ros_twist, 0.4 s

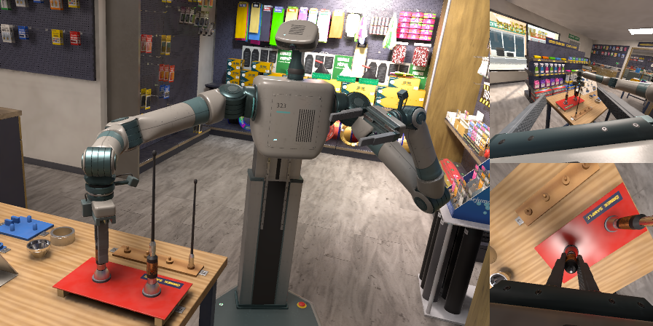R 639 -595 100, 0 0 -100, 92 39 0, 26. L 480 75 443, 37 -92 -12, -87 -39 30, 128. Base. Camera 1639 -367 695, -95 12 -30, 10 99 8

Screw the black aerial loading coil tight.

right_twist: {linear: {x: 0.001, y: 0.001, z: -0.001}, angular: {x: 0.00, y: 0.00, z: -2.02}}
right_gripper: {position: 0.000}
left_twist: {linear: {x: 0.000, y: 0.001, z: 0.000}, angular: {x: 0.00, y: 0.00, z: 0.00}}
left_gripper: {position: 0.128}
cmd_vel: {linear: {x: 0.000, y: 0.000}, angular: {z: 0.000}}
